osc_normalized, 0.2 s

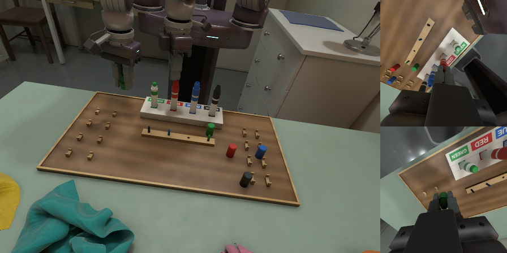R 415 -165 130, 0 -1 -100, 22 98 -1, 21. L 378 -25 165, 0 0 -100, -88 -48 0, 6. Base. Camera 941 51 465, -75 -1 -66, -12 99 12

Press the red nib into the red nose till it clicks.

[-0.002, 0.000, 0.001, 0.000, 0.000, 0.000, 0.99, 0.004, -0.002, -0.069, 0.000, 0.000, 0.000, 1.00, 0.000, 0.000, 0.000]
